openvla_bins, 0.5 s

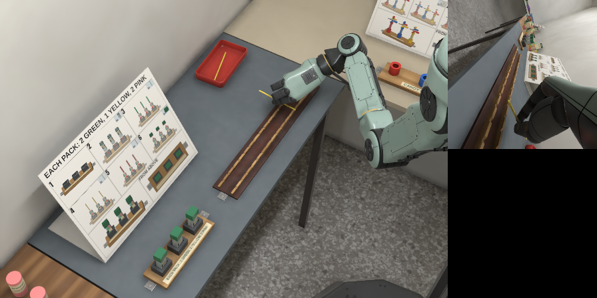R 161 -149 1906, -55 24 80, -65 48 -59, 0, tips 18 46 149, 22 65 151, 8 53 83, -13 49 74. Base. Camera 1449, 1 -62 -78

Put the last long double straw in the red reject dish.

84 83 151 122 183 173 0 128 128 128 128 128 128 128 128 128 128 128 128 128 128 128
